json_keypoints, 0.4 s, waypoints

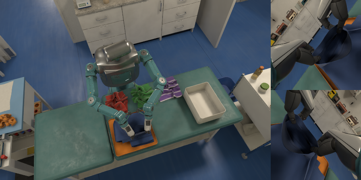R 739 -62 805, 0 0 -100, 95 30 0, 0, tips 20 44 122, 16 59 125, 4 53 123. L 738 73 804, 0 0 -100, -96 29 0, 0, tips 21 -48 122, 20 -59 127, 4 -46 121. Base. Camera 1257 -76 2253, -54 10 -84, 28 96 -7
{"right": {"points": [739.2, -61.7, 924.7, 729.6, -65.0, 804.7, 748.7, -59.0, 804.7], "thumb": [20.1, 44.2, 122.4], "index": [15.9, 59.5, 125.3], "middle": [4.4, 52.7, 123.1]}, "left": {"points": [738.5, 72.5, 923.9, 728.4, 75.7, 803.9, 747.5, 69.9, 803.8], "thumb": [21.3, -47.5, 121.9], "index": [20.1, -59.2, 126.7], "middle": [4.4, -45.6, 120.7]}, "base": [0.0, 0.0, 0.000]}

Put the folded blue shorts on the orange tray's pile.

{"right": {"points": [747.4, -62.2, 915.5, 735.8, -65.6, 795.6, 754.9, -59.6, 795.3], "thumb": [19.3, 68.4, 109.7], "index": [19.8, 37.2, 115.8], "middle": [4.4, 47.7, 120.2]}, "left": {"points": [747.4, 71.6, 914.8, 735.7, 75.4, 795.0, 754.8, 69.6, 794.6], "thumb": [19.3, -70.6, 109.2], "index": [19.5, -33.1, 114.8], "middle": [4.7, -44.9, 119.9]}, "base": [-0.1, -0.1, 0.000]}
